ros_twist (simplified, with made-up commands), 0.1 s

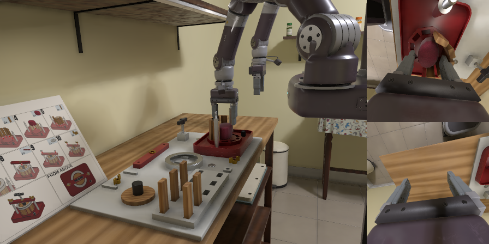R 323 -433 1029, 0 0 -100, 0 100 0, 94. L 386 -74 962, 0 0 -100, 100 -1 0, 63. Base. Camera 80 936 1222, 42 -88 -24, -91 -42 -5

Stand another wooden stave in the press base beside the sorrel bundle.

right_twist: {linear: {x: 0.000, y: 0.000, z: 0.000}, angular: {x: 0.00, y: 0.00, z: 0.00}}
right_gripper: {position: 0.094}
left_twist: {linear: {x: -0.002, y: 0.060, z: 0.094}, angular: {x: 0.00, y: 0.00, z: 0.00}}
left_gripper: {position: 0.063}
cmd_vel: {linear: {x: 0.000, y: 0.000}, angular: {z: 0.00}}
